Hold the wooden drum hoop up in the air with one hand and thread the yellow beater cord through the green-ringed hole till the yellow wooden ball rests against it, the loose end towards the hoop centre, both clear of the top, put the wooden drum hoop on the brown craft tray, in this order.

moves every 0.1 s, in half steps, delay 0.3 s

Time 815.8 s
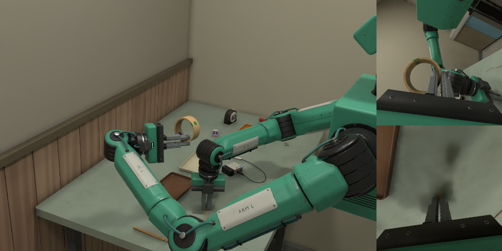C524 R523721580500600500600500502000e597664637 L506647559596501528504598480008e509671473

hold
R500492496
R499480489
R495456482
R494442476
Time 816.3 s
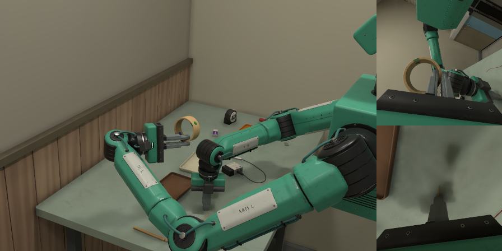C524 R523720580500600500600500502000e597664637 L506647559596501528504598480008e509671473

R495450478
R497468486
R500484496
R502494499
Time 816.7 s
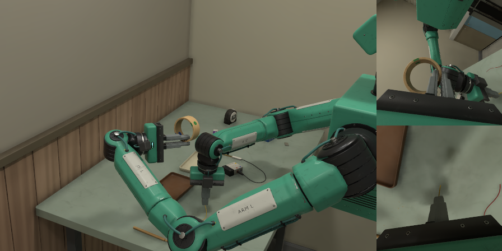C524 R522711576500600500600500502000e593661636 L506647559596501528504598480008e509671473

hold
hold
R502494499
R503486496
R502476495
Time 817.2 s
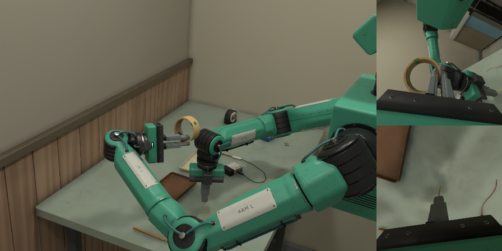C524 R521709575500600500600500502000e592660635 L506647559596501528505598480008e509671473

R503466494
R506452494497496499500
R510440497496494500500
R514430501494490501500
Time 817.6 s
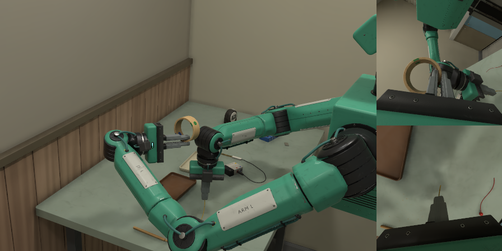C524 R521704574500600500600500502000e591659635 L506647559596501528505598480008e509671473

R522422506491486500500e503456530
R526416513488482500500e510442543 L507498505
R530414520486480499500e517448543 L511498512
R533414523484478500500 L516498521
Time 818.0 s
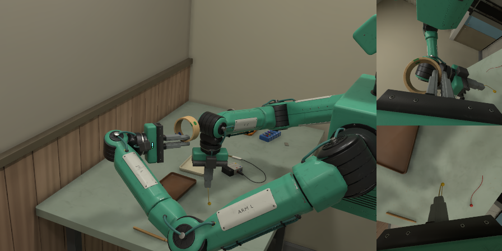C524 R524690574499600495600501509000e591652639 L506647559596501528505598480008e509671473

R533414523483478503500e528456542 L521498529
R533414523483478503500e529444543 L527498540
R533414523483478503500e528450537 L533498546
R533414523483478503500e528468530 L535498551
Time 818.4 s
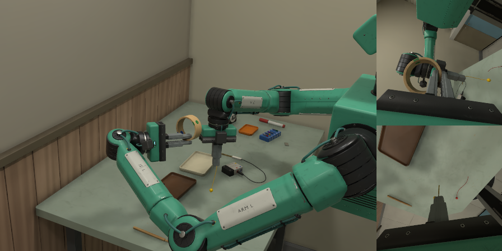C524 R530671578500599484597504525000e595641649 L509647563596501527504598480008e509671476

R533412523484478504500e529474527 L536498553
R533412523483476507500e534452532 L536498556499500498500
R532414524483478507500e532452528 L536500556
R533414523482478505500e528468521 L537500555
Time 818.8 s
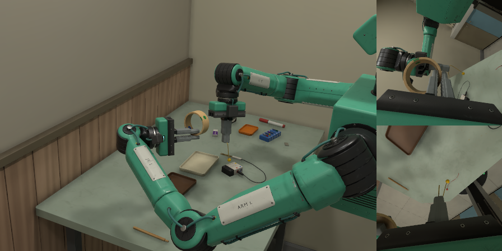C524 R537652583501596472591511540000e602632656 L516647574596501527504598480008e511672484

R532416521484480504500 L536500553
R525424520485482506500 L536498553
R521436521488482507500e521476513 L536498553
R514454517490486506500e521470513 L533498550
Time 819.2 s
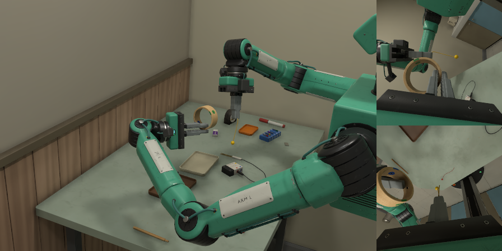C524 R544634589501592461582521553000e609624662 L523647587596500527505598480008e513672493

R508468514493490504500e518476511 L530498545
R501484511495494503500 L525500536499500498500
R495496507 L519498526
R495504503 L514500517
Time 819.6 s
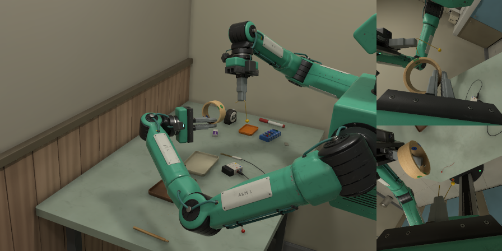C524 R547623593502589454575529559000e613618665 L531647598596501527505598480008e516671502

R497502499 L509498509
R499500498
hold
L501498497
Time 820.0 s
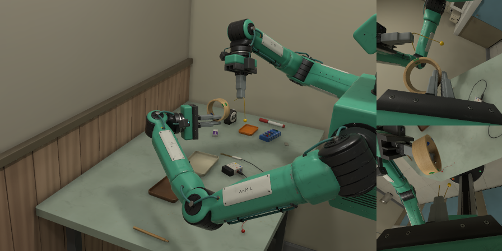C524 R546623595502588453574530559000e614619665 L534647603596500527506598479008e517670505

hold
hold
hold
hold
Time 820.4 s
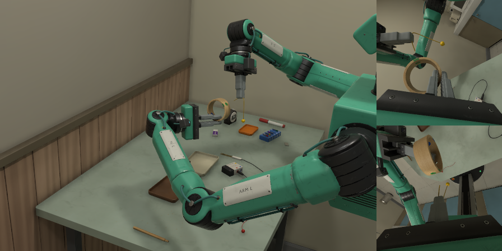C524 R546623595502588453575530559000e614619665 L534647603596500527506598480008e517670505

R502500495 L499496494
hold
R500498496
hold
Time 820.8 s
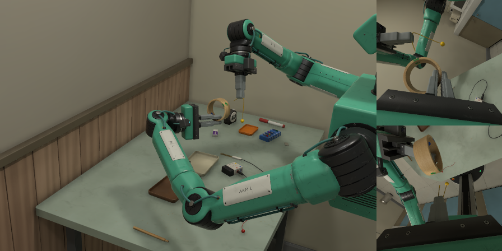C524 R546624595502588453575530559000e614619665 L534647603596500527506598480008e517670505

hold
hold
hold
hold
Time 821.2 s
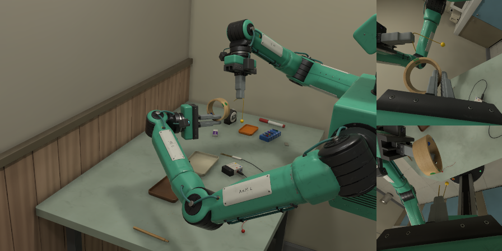C524 R546624594502588453575530559000e613619665 L533647603596500527506598480008e517670505

hold
hold
hold
hold
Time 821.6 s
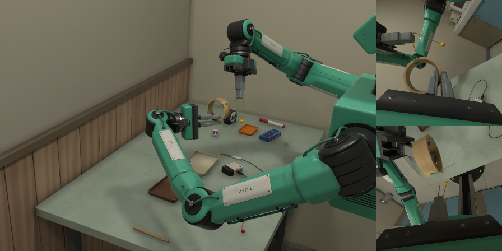C524 R546624594502588453575530559000e613619665 L533647603596500527506598480008e517670505

hold
R501500497498496501500
R499500498497494502500
R497500502493492504500
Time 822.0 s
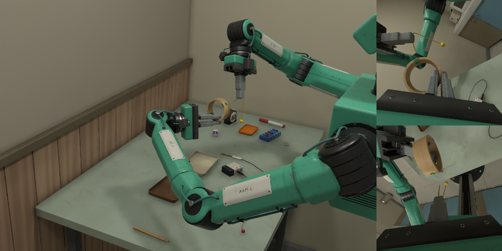C524 R546624594502588453575530559000e613619665 L533647603596500527506598480008e517670505

R495500503489488509500
R496502505487484510500
R496502505485482511500
R493502504487482510500
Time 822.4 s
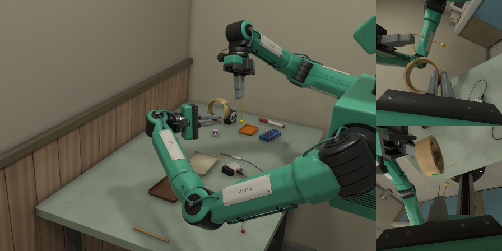C524 R545624595502586448569536562000e614621665 L533647603596500527506598480008e517670505

R493500504488484507500
R497500499491488505500
R499500498496494505500
L503498496
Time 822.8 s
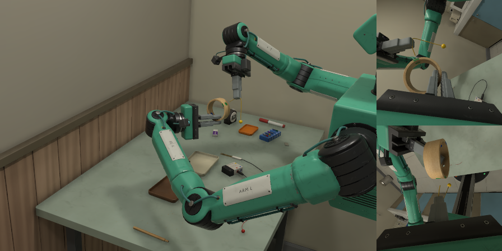C524 R543625597504580440558547567000e614626664 L533647603596500527506598480008e517670505

hold
hold
hold
hold
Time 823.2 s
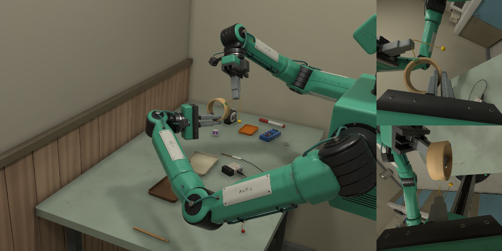C524 R543625597504579439555549567000e614627664 L534647603596500527506598480008e517670505

hold
hold
hold
hold
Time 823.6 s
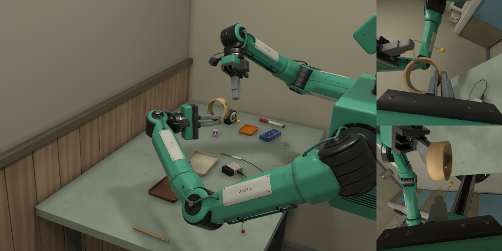C524 R543625597504579439555549567000e614627664 L533647603596500527506598480008e517670505

hold
hold
R499500498
hold
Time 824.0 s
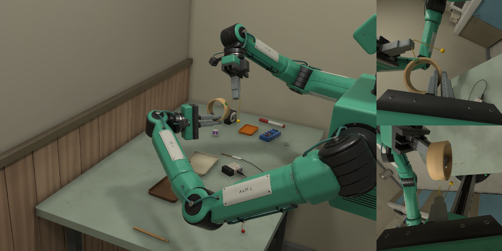C524 R543625597504579439555549567000e614627664 L533647603596500527506598480008e517670505

R497502499
R497504499
R497504499
hold
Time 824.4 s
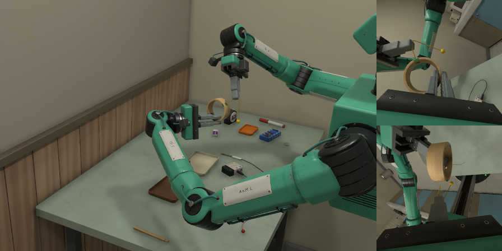C524 R542626597504579439555549567000e614627664 L533647603596500527506598480008e517670505

hold
R501498497
hold
hold
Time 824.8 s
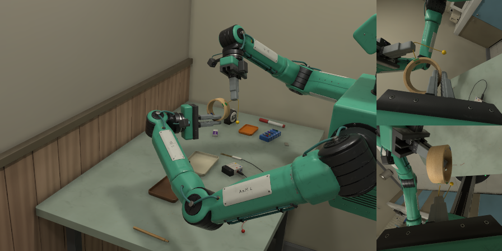C524 R542626598504579439555549567000e614627664 L533647603596500527506598480008e517670505

hold
hold
R501500497
R500502496
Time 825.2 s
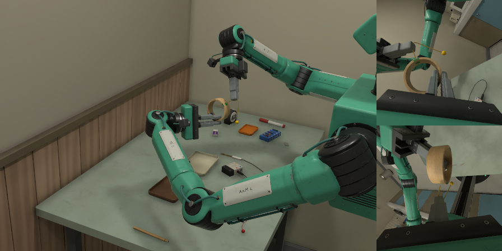C524 R542626598504579439555549567000e614627664 L533647603596500527506598480008e517670505

R498502497
R497502499
R497502499
R499502498
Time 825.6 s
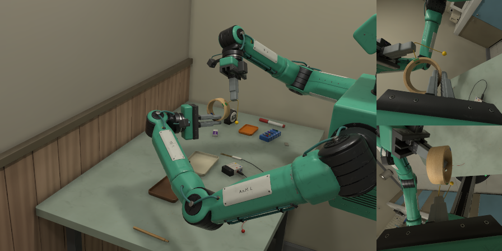C524 R541627597504579439555549567000e614628664 L533647603596500527506598480008e517670505

R499500498
hold
hold
hold
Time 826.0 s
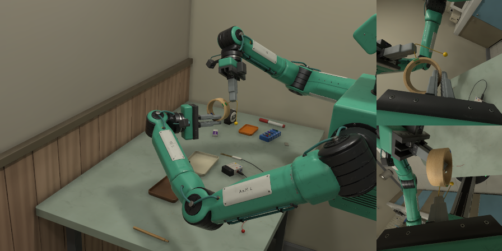C524 R541627598504579439555549567000e614628664 L533647603596500527506598480008e517670505

hold
R501500497
R500500500499500498500
R498502501499502498500
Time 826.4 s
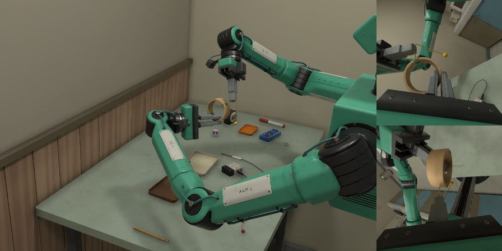C524 R541627598504579439555549567000e614628664 L533647603596500527506598480008e517670505

R496504500500506496500
R494504501501510493500
R494504501501512490500
R494504501501512490500
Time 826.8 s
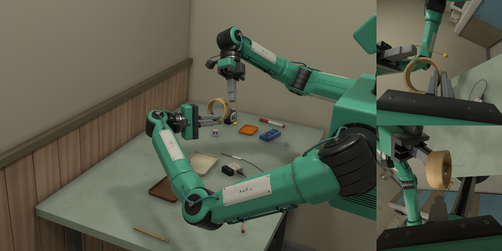C524 R540628599504578438558549566000e614628664 L533647603596500527506598480008e517670505

R494504501501512490500 L503498496499500498500
R494504501502512492500 L506500494494498494500
R496502500502510492500 L509500491489498488500
R499500498502508492500 L511500487484498479500
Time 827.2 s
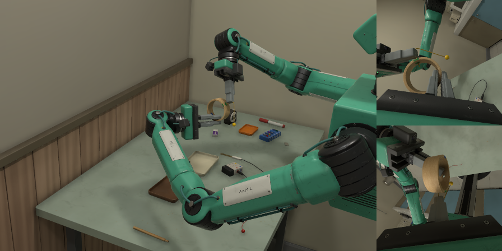C524 R538629600505578438567544560000e613628664 L534647603596500527506598479008e517671505

R501498497504506491500 L515500485480496472500
R501498497508504489500 L517498486478494469500
R500498496509502488500 L517496486477494467500
R502498495511502487500 L518496483474496466500
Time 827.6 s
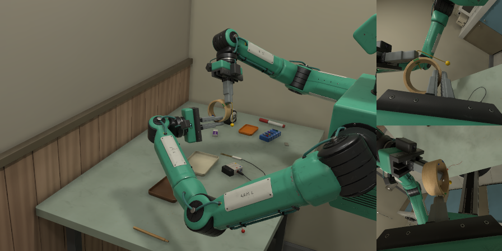C524 R538630600506579439573538557000e612626663 L536647601595490530520593468008e520676501

R503498496512500484500e476468490 L516496484474496466500
R501496497514498483500e483454494 L516494487479496471500
R501496497513498486500e483448494 L514494488481496474500
R502498499510498490500 L510494490486496483500
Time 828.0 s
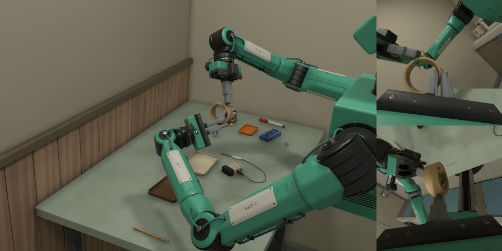C524 R537630600514583446577525558000e609622662 L539647598589473537543577453008e525684494

R502498499506498494500e493476495 L506496494492498490500
L503496498497500495500
hold
hold
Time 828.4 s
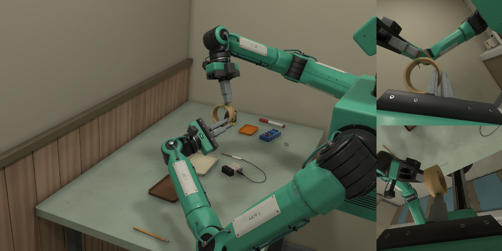C524 R537630600522585452578515561000e606613661 L541646596584466543554565446008e527689489

hold
R503498496502500499512
hold
hold
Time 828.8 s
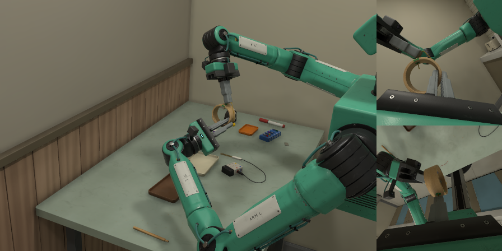C524 R537630600522585452578515561000e606613661 L541646596583465543555564446008e528689489

hold
R502498499
R502496499e503490501
R504494500498502501500e506482503
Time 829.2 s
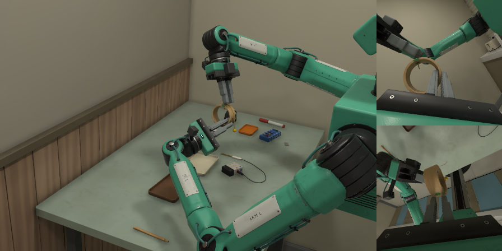C524 R537630600522585453578514561012e606612661 L541646596583465543555564446008e528689489

R509490504492508502500e523488512 L503498496
R512490509486516503500e539502521
R515496515476526506500
R516498516467534507500
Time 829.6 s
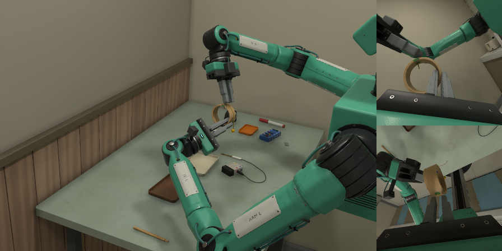C524 R538629600520584450579516559012e609610662 L541646596583465543555564446008e528689489

R517504518460540506500e584566531
R514506517456542507500e591570527
R510510513453542506500e591568520
R508512510450538505500
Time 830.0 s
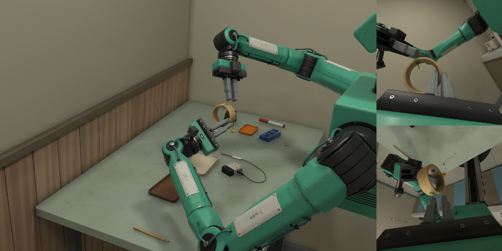C524 R541629604502571429589530533012e624618669 L542646596583465543555564446008e528688488

R504514507449536503500
R498518505448536501500
R494518501446534502500
R492520498446530502500
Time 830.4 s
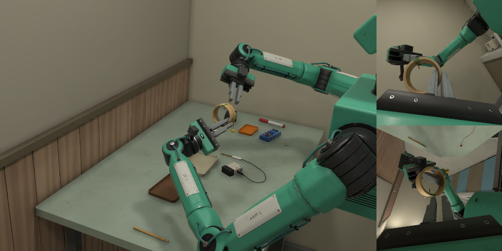C524 R543632607476541412592538493012e644632672 L542646596583465543555564446008e528689488

R490520494445528503500
R490518494445526503500
R492516493448522501500
R492512493455518502500
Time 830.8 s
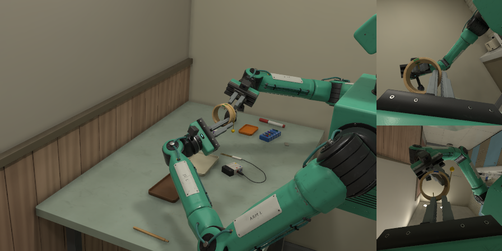C524 R540637608452499412584527454012e657646670 L542646596583465543555564446008e528689488

R493508492467512502500
R497504495480508502500
R500500496490504503500
hold
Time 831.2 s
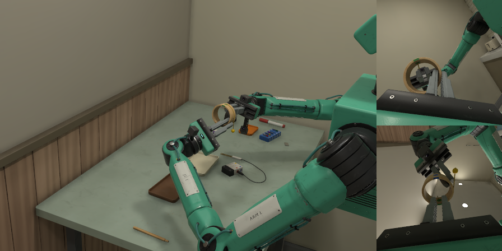C524 R539639607443475422578513439012e662660663 L542646596583465543555564446008e528689489

hold
hold
hold
R497498495499498498500
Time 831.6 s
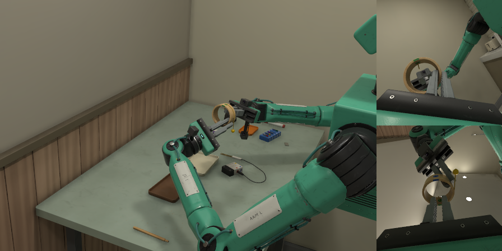C524 R539640607442471424577511437012e663663662 L542646596583465543555564446008e528689489

R495498491
R489496485499500498500
R488492482497500499503
R487490480497498499500
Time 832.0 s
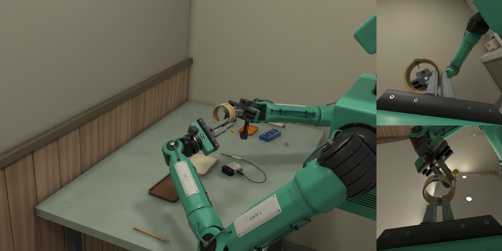C524 R538640607442471424578510438012e662663662 L542646596583465543555564446008e528689489

R488492482499498498494
R490492483499500498500
R493492483
R496494489
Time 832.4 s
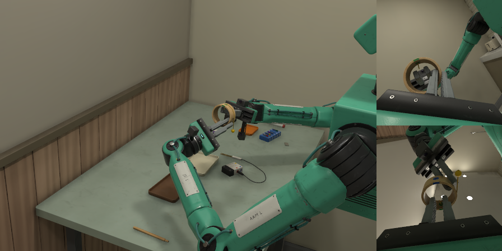C524 R535638603443470424578508438008e658664661 L542646596583465543555564446008e528689489

R496496493
hold
hold
R501498497500500500492
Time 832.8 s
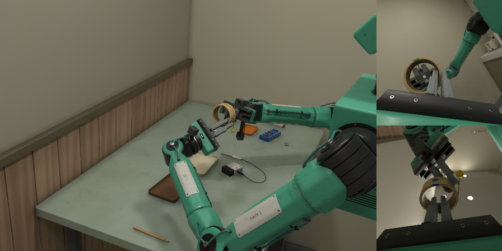C524 R533637601442470424578508438008e656664661 L542646596583465543555564446008e528689489

hold
hold
hold
hold
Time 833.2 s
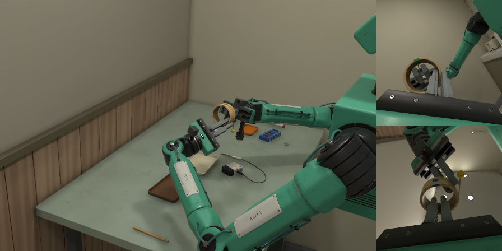C524 R533637601442470424578507438008e656664661 L542646596583465543555564446008e528689489

hold
R503498496
hold
hold
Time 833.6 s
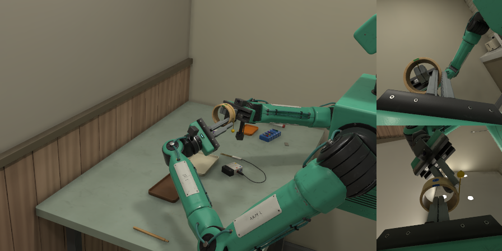C524 R533637601442470424578507438000e656664661 L542646596583465543555564446008e528689489

hold
R502500499
R504504503
R506508506
R509510511
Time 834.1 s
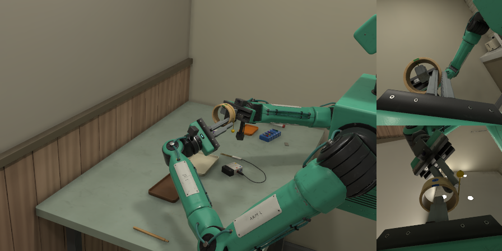C524 R534637601442470424578507438000e656664661 L542646596583465543555564446008e528689489

R514514517
R520520523
R525524528
R527524533
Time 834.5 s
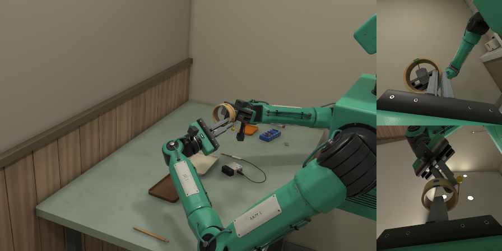C524 R535640604442470424578507438000e659664661 L542646596583465543555564446008e528689489

R527526533
R528526530
R526522527
R522518522
